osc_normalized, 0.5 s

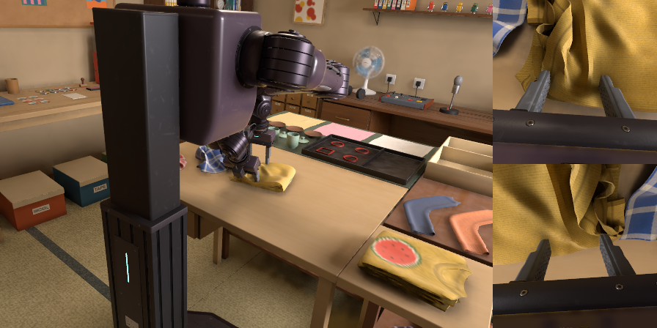R 493 55 828, 17 3 -99, -19 98 0, 60. L 376 27 804, 62 11 -77, 18 -98 1, 59. Base. Camera -591 -551 1332, 79 48 -39, 54 -84 6

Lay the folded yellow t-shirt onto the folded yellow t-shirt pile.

[-0.001, 0.002, -0.111, 0.000, 0.000, 0.000, -0.09, -0.002, -0.004, 0.000, 0.000, 0.000, 0.000, -0.08, 0.000, 0.000, 0.000]
